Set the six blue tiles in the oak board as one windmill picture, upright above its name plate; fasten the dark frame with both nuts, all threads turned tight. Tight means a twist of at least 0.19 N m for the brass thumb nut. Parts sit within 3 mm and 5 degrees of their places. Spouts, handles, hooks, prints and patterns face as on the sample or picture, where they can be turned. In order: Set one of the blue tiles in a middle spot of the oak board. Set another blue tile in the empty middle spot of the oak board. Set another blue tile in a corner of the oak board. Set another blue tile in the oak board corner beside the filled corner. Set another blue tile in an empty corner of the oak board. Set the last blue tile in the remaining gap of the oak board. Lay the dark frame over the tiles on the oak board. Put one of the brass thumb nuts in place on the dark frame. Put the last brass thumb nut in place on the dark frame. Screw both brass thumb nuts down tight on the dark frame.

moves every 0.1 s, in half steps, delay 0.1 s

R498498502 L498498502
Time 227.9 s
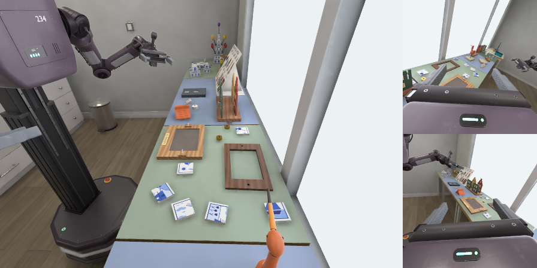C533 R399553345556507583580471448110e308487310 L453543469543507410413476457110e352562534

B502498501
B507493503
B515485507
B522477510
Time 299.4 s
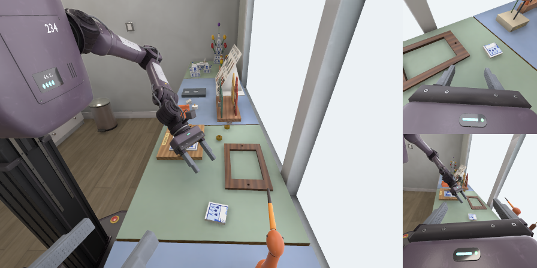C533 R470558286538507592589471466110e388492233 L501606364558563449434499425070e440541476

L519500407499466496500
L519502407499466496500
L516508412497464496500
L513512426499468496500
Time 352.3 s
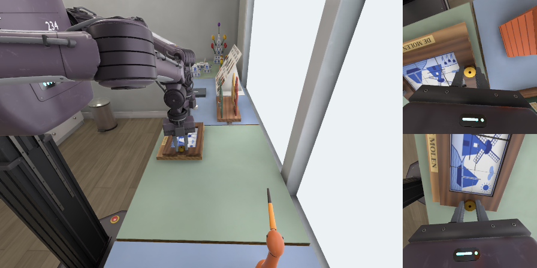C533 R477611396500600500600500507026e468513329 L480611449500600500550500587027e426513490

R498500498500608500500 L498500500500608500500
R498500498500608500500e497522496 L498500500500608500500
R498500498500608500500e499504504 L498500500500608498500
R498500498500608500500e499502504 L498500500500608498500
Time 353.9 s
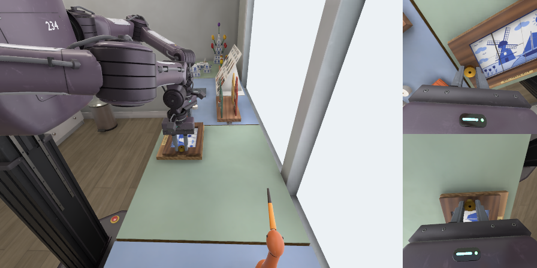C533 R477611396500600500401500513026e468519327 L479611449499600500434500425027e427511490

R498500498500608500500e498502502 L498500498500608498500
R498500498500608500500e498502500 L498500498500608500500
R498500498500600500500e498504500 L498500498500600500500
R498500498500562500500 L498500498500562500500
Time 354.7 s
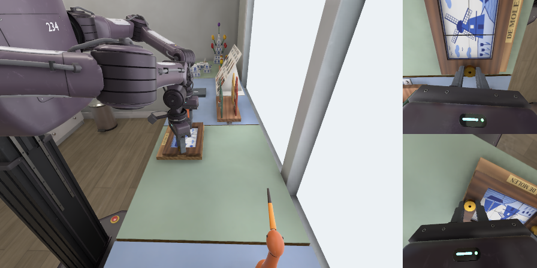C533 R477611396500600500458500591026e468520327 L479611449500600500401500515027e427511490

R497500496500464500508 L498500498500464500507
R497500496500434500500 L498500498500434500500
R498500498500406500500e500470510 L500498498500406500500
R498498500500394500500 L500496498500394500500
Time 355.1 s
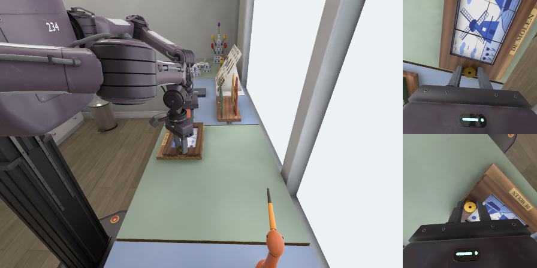C533 R477611396500600500434500575034e468518327 L479612449500600500401499487037e427511490

R498498498500394500500 L498498498500392500500
R498498498500394500500 L498498498502392500500
R500498498502394500500e499462514 L498498498502392500500
R500498498502394500500 L500498498500392498500
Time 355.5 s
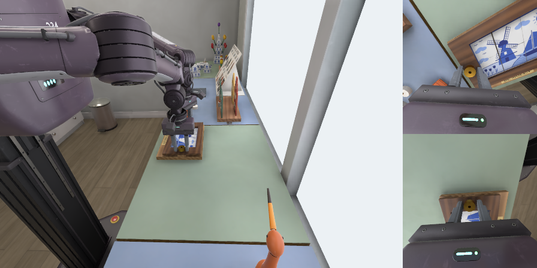C533 R477611396500600500400500493034e468511329 L479611449500600500451500413034e427512490

R498498498500394500500e498480513 L500498498500394500500
R498498498500394500500e497498507 L498498498500394500500
R500498498500394500500e499502504 L500498498500392500500
R500500498500394500500e497502507 L498500498500392500500
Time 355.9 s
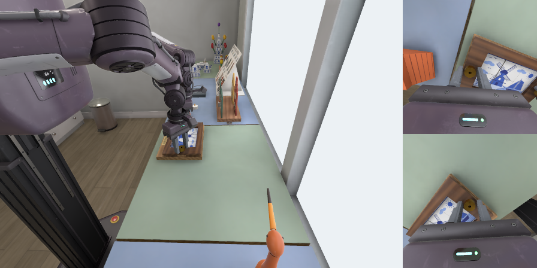C533 R477611396500600500437500423034e468506331 L480611449500600500530500405034e426512490

R498500498500394500500e499506504 L498498498500394500500
R498498498502394498500e502506498 L498496498500394500500
R498498498502394500500e500502500 L498498498500392500500
R498498498500392500500e497500507 L498498498500392500500e504498499
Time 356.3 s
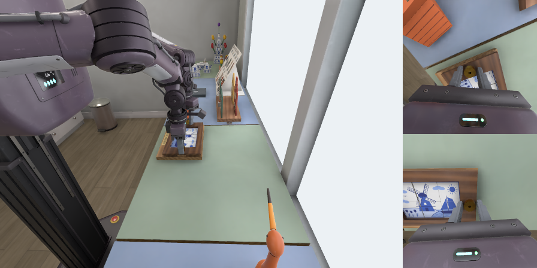C533 R477611396500600500513500401034e468506331 L480611449500600500591500458034e426513490

R498498498500392500500e499504504 L498498500500394500500
R498498500500394500500e499502506 L498498500500394500500
R498500498500394500500e499500506 L496500499500392500500
R498498498500394500500e499498506 L497498496500392500500
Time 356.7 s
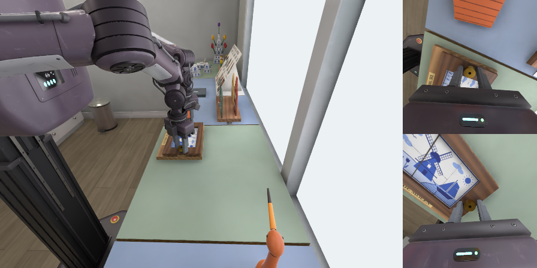C533 R477611396500600500582500442034e468506331 L479611449500600500593500538034e426513490

R498498498502394500500e498500502 L497498496500392500500
R498498498502394500500e498498502 L500498498500394500500
R497500496500394500500e499502504 L498500498500394502500
R498498498500394500500e500508502 L498498498500392502500
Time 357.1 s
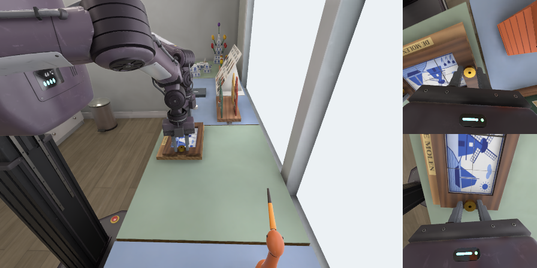C533 R477612396500600500598500520034e468505331 L479612449500600500535500594034e426513490

R498498498500394500500e499504504 L500496498500392500500
R497500496500394500500e499494506 L498498498500392500500
R498498498500398500484 L496498499500398500485
R498498498500424500500 L498498498500426500500
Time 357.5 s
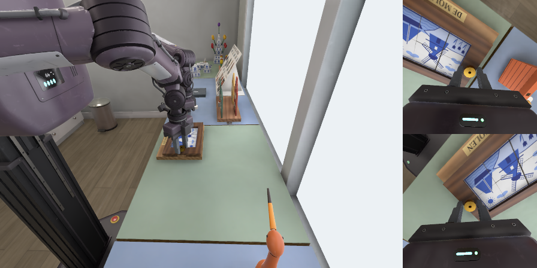C533 R477611396500600500553500585034e468505332 L479611449500600500455500589034e426513490

R498498498500458500500 L498498498500458500500
R498498498500496500500 L498498498500496500500
R498498498500530500500 L498498498502528500500
R498498498500566500500 L498498498502566500500
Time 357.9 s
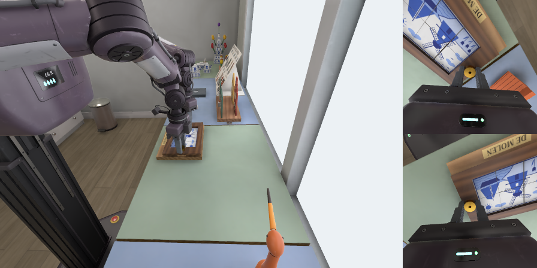C533 R477611396500600500533501594027e467502333 L479611449500600500438500578026e426514490

R498498498500594500500 L498498498500596500500
R498498498500606500500 L498498498500606500500
R498498498500608500500 L498498500500608500490
R497498496500608500500 L498498500500608500500
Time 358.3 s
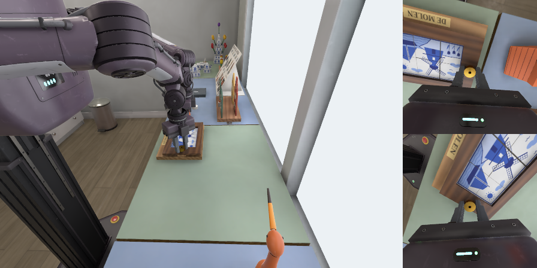C533 R477611396500600500587501549027e468508331 L479611449500600500504500600026e426514490

R497498496500608500500 L498498500500608500500
R499498496500608500500 L498498500500608500500e506494499
R499498496500608500500 L498498500500608500500
R499498496500610500500 L498498500500608500500
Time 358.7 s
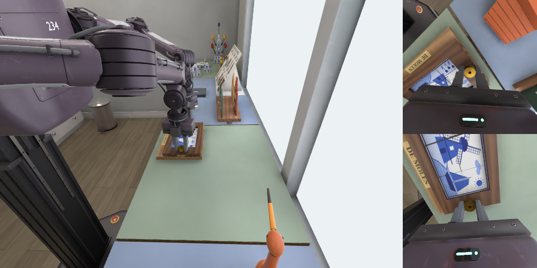C533 R477611396500600500595500469027e468516328 L479611449500600500576500564026e426513490

R499498496500610500500e498518500 L500498500500608500500
R497498496500608500500e499504506 L500498500500608500500
R497498496500608500500e499502506 L500498500500608500500
R497498496500608500500e499498506 L500498500500610500500
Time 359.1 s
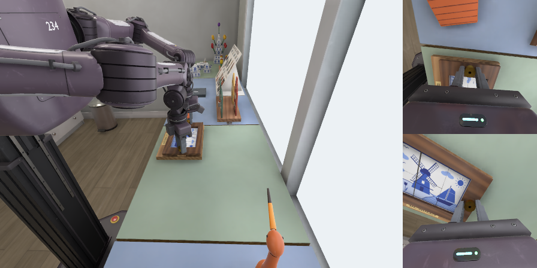C533 R477611396500600500541500409027e468520327 L479611449500600500599500487026e426513490

R497498496500608500500e499500506 L500500500500608500500
R497498496500608500500e499502506 L500500500500608500500
R497498496500608500500e500498502 L500500500500608498500
R497500496500608500500e499502506 L500500498500608498500
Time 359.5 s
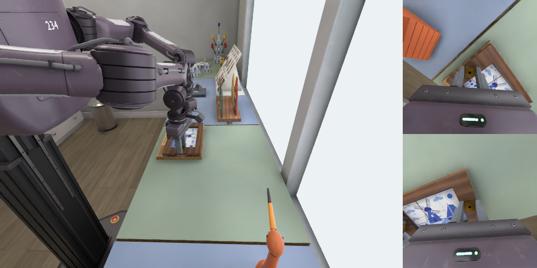C533 R477611396500600500460500408027e468520326 L479611449500600500557500418026e426512490

R497500496500608500500e499500506 L500500498500608500500
R498500498500608500500e499498504 L500500498500608500500
R498500498500608500500e499500504 L500500498500610500500
R498500498500608500500e499498504 L500500498500610500500
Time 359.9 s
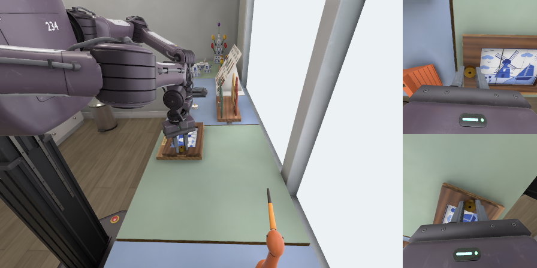C533 R477611396500600500405500468027e468520327 L479611449500600500477500403026e427512490

R498500498500608500500e498500502 L500500498500608500500
R498500498500610500500e498500502 L500500498500608500500
R498500498500610500500e498500502 L500500498500608500500
R498500498500608500500e498500502 L498500498500608500500
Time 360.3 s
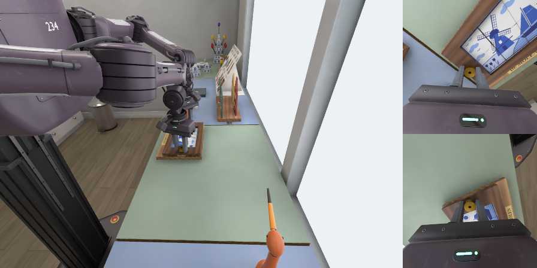C533 R477612396500600500408500540027e468520327 L479611449500600500418500443026e427512490

R498500498500600500500 L498500498500602500500
R498500498500562500500 L498500498500564500500
R498500498500522500500
hold
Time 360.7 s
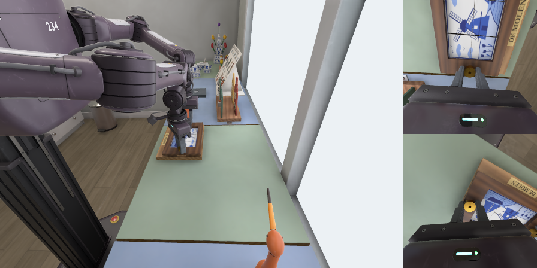C533 R476612396500600500455500589027e468521326 L479612449500600500400500509026e427512490

hold
R500500498500484500510 L498500498500484500510
R500500498500464500507 L500500498500464500508
R500500498500434500500 L500500498500434500500
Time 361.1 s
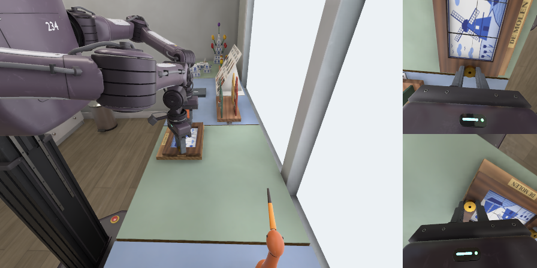C533 R476612396500600500448500585027e468521327 L479612449500600500400500500026e427512490

R498498498500406500500e502468510 L500500498500408500500e504496499
R498496498500396500500 L500500498500396500500
R500498498500394500500 L498496498500394498500
R498498498500394500500 L496496499500394500500
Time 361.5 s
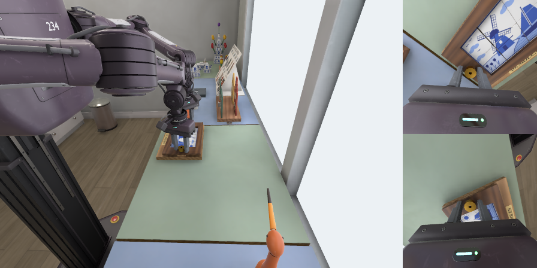C533 R477612396500600499405500531037e468516328 L480612449500600500423500436034e427512490

R498496498502396500500e498462513 L498498498500394500500
R498498498502394500500 L500498498500394500500
R500500498500394500500e497478515 L500498498500394500500
R498500498500394500500e494490511 L498498498500394500500
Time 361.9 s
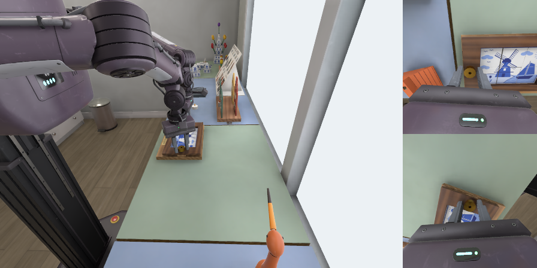C533 R477612396500600500412500452034e468508330 L480612449500600500494500400034e427512490

R500498498500396500500e499496506 L498498500500394500500
R500496498500396500500e501502504 L498498498500394500500
R498498498500394500500e499504504 L498498498502394500500
R498500498502394500500e500498502 L498498498502394500500
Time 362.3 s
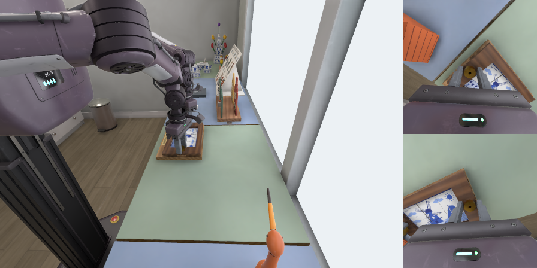C533 R477611396500600500474500403034e468506331 L480612449500600500569500427034e426513490

R498498498502394500500e502502500 L498498498500394500500
R500498498500396498500e501504504 L498498498500394500500
R498500498500396500500e501502506 L498500498500394500500
R498498498500394500500e499500504 L498498498500394500500
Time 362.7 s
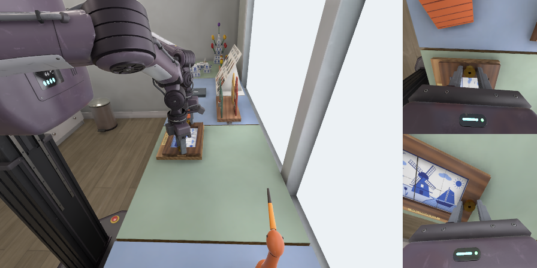C533 R477612396500600500552500415034e468506331 L479612449500600500600500500034e426513490

R498498498500394500500e501504504 L498498498500394500500
R498498498500394500500e500508502 L498498498500394500500
R498498498500394500500e499504504 L498498498500394500500
R498498498500394500500e499498506 L498498498500394500500
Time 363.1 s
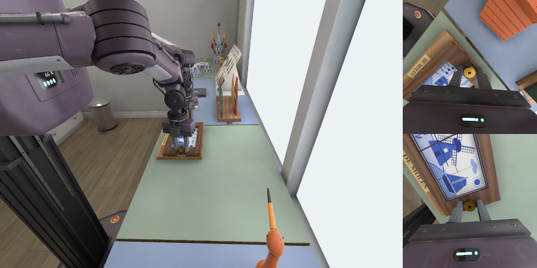C533 R477612396500600500598500480034e468507331 L479612449500600500568500573034e426513490

R498498498502394500500e498496502 L498498498500394500500
R498500498500394500500e498500502 L498498498500394500500e504502497
R497498496500396500500e499498504 L498498498500396500500
R496498499500396500500 L500498498500396500500
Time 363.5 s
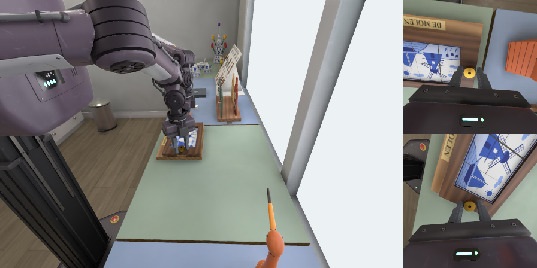C533 R477611396500600500582500557034e468506331 L479611449500600500494500600034e426514490

R498500498500400500485e496484511 L498498498500400500484
R498498498500424500500 L498498498500424500500
R497498496500458500500 L498498498500458500500
R497498496500496500500 L498498498500496500500
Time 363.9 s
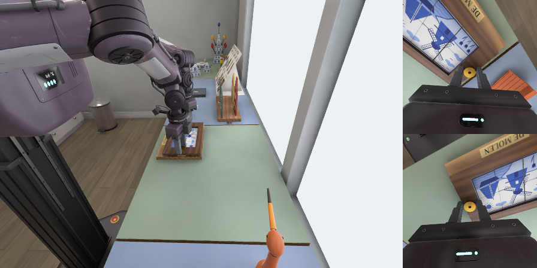C533 R476612396500600500531500595034e467503333 L479612449500600500435500576026e425514490

R498500498500530500500 L498498498500528500500
R498500498500566500500 L498498498500566500500e506492499
R498500498500594500500 L498498498500596500500
R500500498500606500500 L498498498502606500500
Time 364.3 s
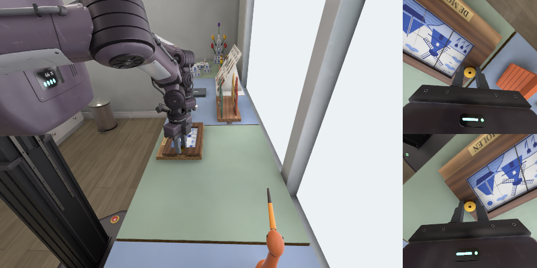C533 R476612396500600500560500580027e467504332 L479612449500600500464500593026e426514490

R500500498500608500490 L498498500500608500500
R500500498500610500500 L498498500500608500500
R500500498500610500500 L498498500500608500500
R500500498500608500500 L498498500500608500500
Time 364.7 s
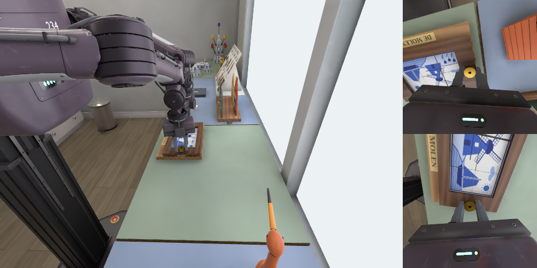C533 R477612396500600500600500509026e468512329 L479612449500600500544500590026e426514490

R500500498500608500500 L498498500500608498500
R497500496500608500500 L500498500500608498500
R497500496500608500500e497516496 L500498500502608500500e508494501
R497500496500608500500e500500500 L500498500502608500500
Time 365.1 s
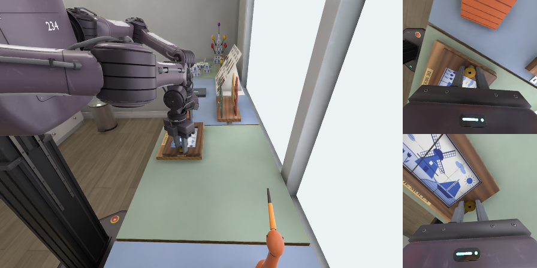C533 R477612396500600500573500432026e468520327 L479612449500600500596500528026e426514490

R497500496500608500500e499504504 L500498500500608500500
R497500496500608500500e499504504 L500498500500608498500
R497500496500608500500e499502504 L500498500500610498500
R497500496500608500500e499502506 L500498500502610498500
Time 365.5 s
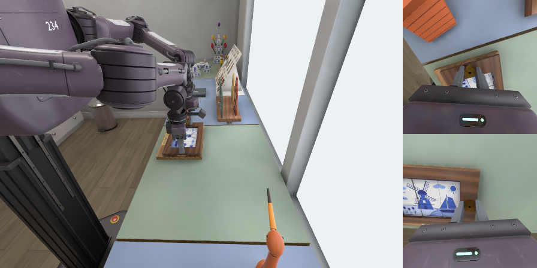C533 R477612396500600500499500400026e468520327 L479612449500600499585500448026e426512490

R497500496500608500500e499500506 L500498500502608498500
R497500496500608500500e499502506 L500498500500608498500
R497500496500608500500e500498502 L500498498500608500500
R497500496500608500500e499502506 L500498498500608500500
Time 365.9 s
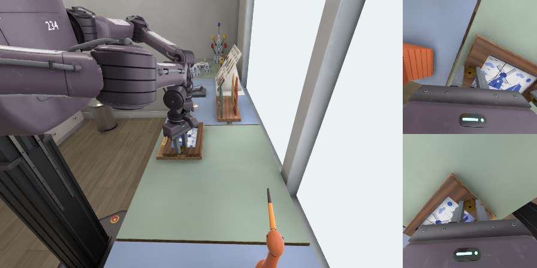C533 R477612396500600500425500433026e468520327 L479612449500600500518500402026e427512490

R497500496500608500500e499500504 L500498498500608500500
R497500496500610500500e499498506 L500498498500608498500
R497500496500608500500e499502506 L500498498500610498500
R497500496500608500500e499500506 L500498498500610500500
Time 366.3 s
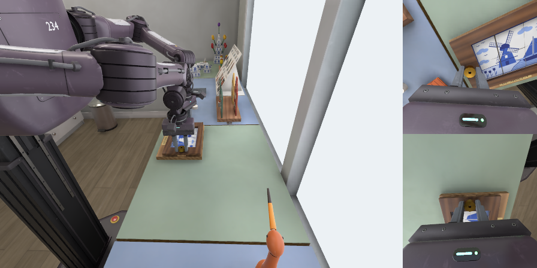C533 R477612396500600500401500511026e468520326 L479612449500600500440500420026e427512490

R498500498500608500500e498504509 L498498498500608500500
R498500498500608500500e498504509 L498498498500608500500
R498500498500602500500 L498498498500600500500
R498500498500562500500 L498498498500562500500
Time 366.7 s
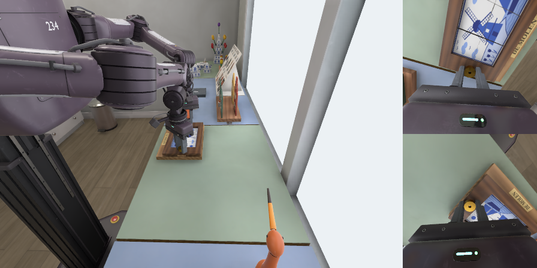C533 R477612396500600500440500580026e468520327 L479612449500600500400500490026e427511490

R498500498500520500500 L498498498500522500500
hold
hold
R497500496500484500510 L498498498500484500510
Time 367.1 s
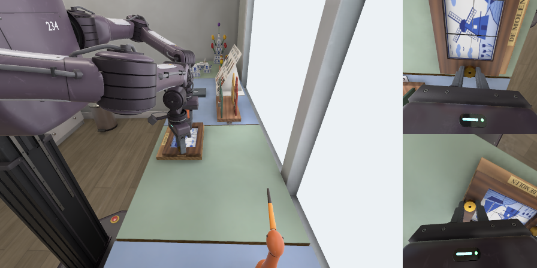C533 R477612396500600500456500590026e468522326 L480612449500600500400500509026e427511490

R497500496500464500508e501484508 L498498498500464500508
R497500496500432500500 L498498498500434500500
R497500496500406500500 L498498498500406500500
R498500498500396500500 L500498498500396500500
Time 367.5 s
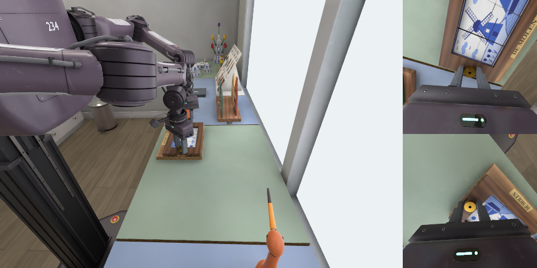C533 R477612396500600500433500574032e468519327 L479612449500600500402500480030e427512490

R498498500500394500500e499468516 L500498498500394500500
R498496500500394500500 L498498498500394500500
R498496498500394500500 L498498498500394500500e504498499
R500498498500394500500 L498498498500394500500
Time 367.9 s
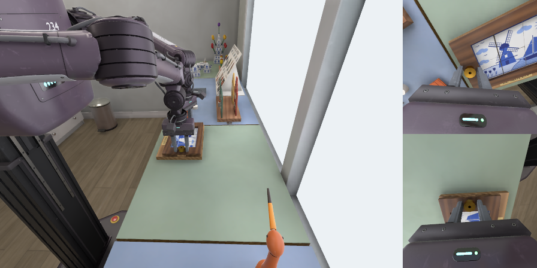C533 R476612396500600500400500492034e468513329 L480612449500600500455499410034e427513490

R500498498502394500500 L500498498502394500500
R498498498502394500500e498480509 L498500500502394500500
R498498498500394500500e499494508 L498498498500394500500
R498500498500394500500e499506504 L498498498500394500500
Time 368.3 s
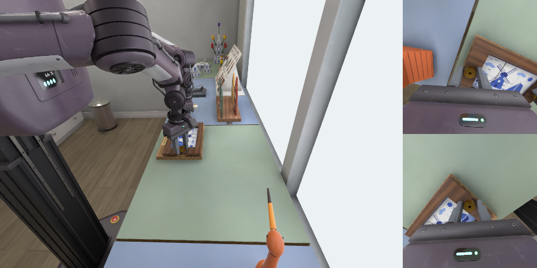C533 R477612396500600500437500422034e468506331 L480612449500600500535500406034e427513490

R500500498500396500500e499506504 L498498498500394500500
R500498498500396498500e499498506 L498498498500394500500
R498498498502394500500e500500502 L498498498500394500500
R496498499500394500500e498506502 L498498500500394500500
